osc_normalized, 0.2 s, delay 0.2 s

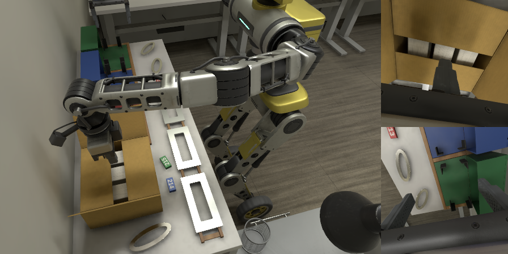R 513 -313 217, 0 0 -100, 100 -1 0, 110. L 583 290 148, -7 0 -100, -3 -100 0, 0. Base. Camera 505 737 711, -19 -65 -74, -96 28 0

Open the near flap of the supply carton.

[0.000, 0.000, 0.000, 0.000, 0.000, 0.000, -1.00, -0.013, 0.001, -0.096, 0.000, 0.000, 0.000, 1.00, 0.000, 0.000, 0.000]
